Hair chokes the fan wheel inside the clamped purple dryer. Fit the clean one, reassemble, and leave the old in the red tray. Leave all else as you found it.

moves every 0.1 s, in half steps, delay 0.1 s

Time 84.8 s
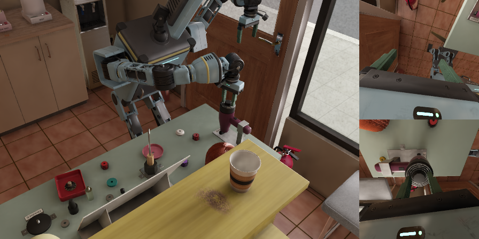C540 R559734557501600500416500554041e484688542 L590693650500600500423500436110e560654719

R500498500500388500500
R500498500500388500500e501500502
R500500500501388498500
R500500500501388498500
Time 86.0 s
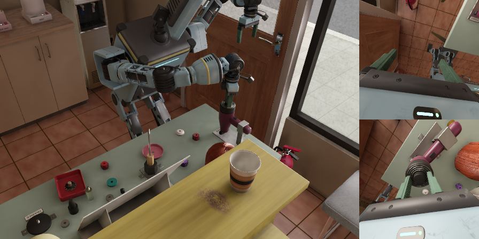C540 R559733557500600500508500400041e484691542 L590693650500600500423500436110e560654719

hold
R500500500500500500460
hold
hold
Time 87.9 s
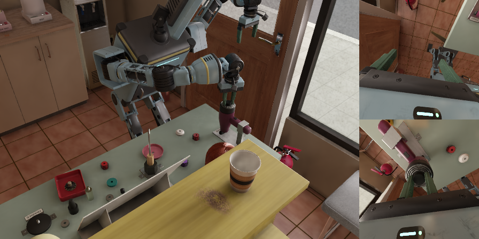C540 R559734557501600500401501488028e484689542 L590693650500600500423500436110e560654719

R501502502499610502500
R503502503499612502500
R503502503501612502500e505496506
R503502503502612501500
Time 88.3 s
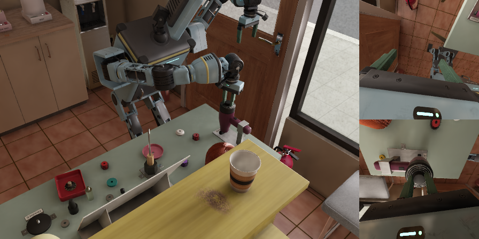C540 R559734557500600499425501566028e484688542 L590693650500600500423500436110e560655719

R503502503502612501500e501494502
R504502501502612501500
R504502501500612500500e501490504
R504502501500612500500
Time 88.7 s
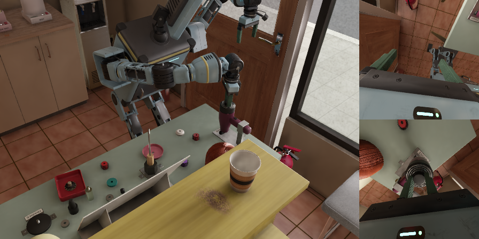C540 R558734557500600500498500600028e484687542 L590693650500600500423500436110e560654719

R504502501500612500500
R504502501500612500500e501490504
R504502499500612500500
R504502499500612500500
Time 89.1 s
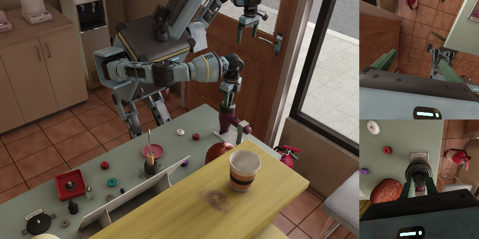C540 R558734557500600500572500569028e483685543 L590693650500600500423500436110e560654719

R504502499500612500500e502486507
R504502499500612500500
R504502499499612502500
R504502499499614502500
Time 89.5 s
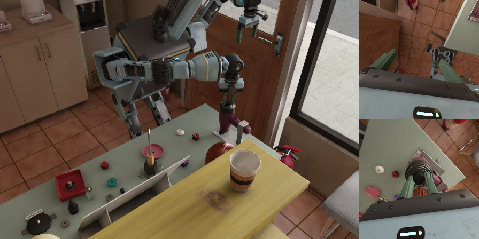C540 R559734557500600501600500493028e483682544 L590693650500600500423500436110e560654719

R502502499499612502500e500486508
R502502499499610502500
R502502499499596502500
R502502501500576500500
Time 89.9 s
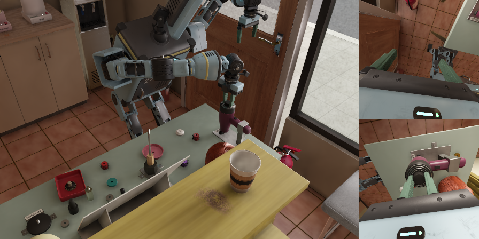C540 R559734557500600500563500422028e483680545 L590693650500600500423500436110e560654719

R502502501500544500500
R502502501500516500500
hold
hold
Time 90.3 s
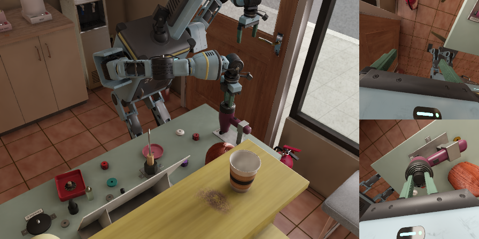C540 R559735557500600500539500408028e483679545 L590693650500600500423500436110e560654719

R502502501500500500512
hold
hold
hold
R500500500500494500500
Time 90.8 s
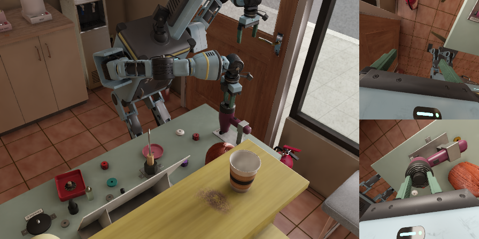C540 R559735557500600500539500408040e483679545 L590693650500600500423500436110e560654719

R500500500500472500500e499496502
R500500500500444500500
R500500500500418500500
R500500500500400500500
